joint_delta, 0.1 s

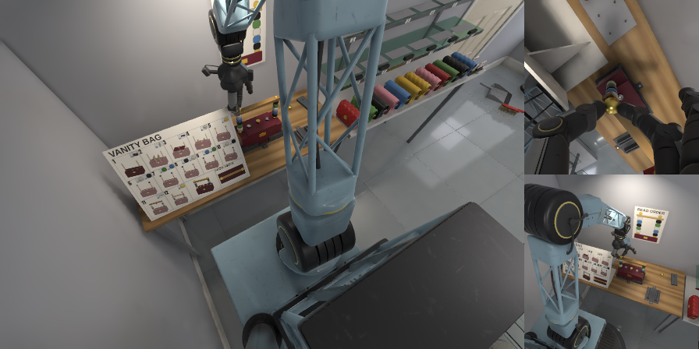R joints 5 14 -1 117 1 49 31, 599 -61 230, 0 0 -100, 78 -62 0, 17, tips 0 -21 175, 30 103 173, 0 19 177, -30 100 175. Torso joints 463. Camera -1 170 799, 44 -25 -86, -49 -87 0

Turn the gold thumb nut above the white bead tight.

R509500510499497502441501t500499500i500500500m500501500r500500500
